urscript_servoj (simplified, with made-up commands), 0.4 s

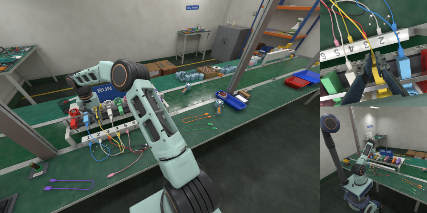R joints -4 54 36 66 -30 69 39, 603 237 159, -1 0 -100, 1 100 0, 11. Torso joints 323. Base. Camera -7 99 716, 67 -32 -67, -43 -90 0
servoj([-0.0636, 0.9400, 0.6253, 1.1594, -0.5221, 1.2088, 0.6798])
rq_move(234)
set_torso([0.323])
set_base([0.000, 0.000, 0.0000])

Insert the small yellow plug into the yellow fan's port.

servoj([-0.0774, 0.9740, 0.6149, 1.0878, -0.5347, 1.2147, 0.6588])
rq_move(255)
